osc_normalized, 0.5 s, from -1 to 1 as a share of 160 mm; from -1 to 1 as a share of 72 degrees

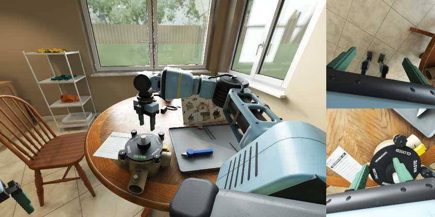R 522 -440 933, 1 0 -100, -100 6 -1, 58. L 538 30 928, 0 0 -100, 0 -100 0, 110. Base. Head -56 27. Camera 187 -76 1269, 50 -74 -45, -83 -56 0

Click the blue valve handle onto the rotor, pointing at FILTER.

[-0.370, -0.195, -0.016, -0.001, 0.000, 0.563, -0.05, 0.000, 0.000, 0.000, 0.000, 0.000, 0.000, -1.00, 0.000, 0.000, 0.000, 0.000, 0.000]
